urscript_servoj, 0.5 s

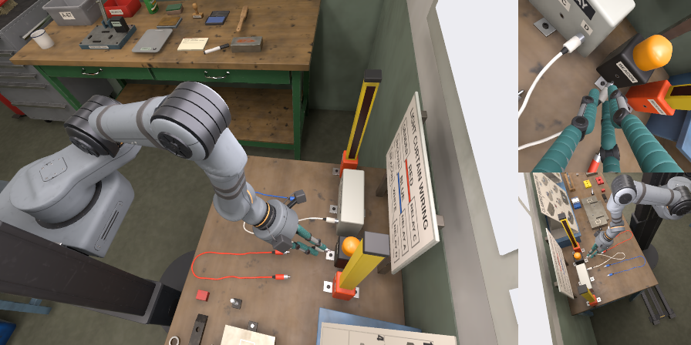R joints 39 64 62 123 2 -51 102, 119 -562 65, 0 -63 -78, -1 -78 63, 17. Torso joints 911. Base. Camera -110 -546 794, 51 22 -83, 20 -97 -13
servoj([0.6721, 1.1194, 1.0901, 2.1402, 0.0415, -0.8938, 1.7807])
rq_move(221)
set_torso([0.911])
set_base([0.000, 0.000, 0.0000])

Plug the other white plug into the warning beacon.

servoj([0.6856, 1.0830, 1.0945, 2.0916, 0.0472, -0.8429, 1.7810])
rq_move(255)
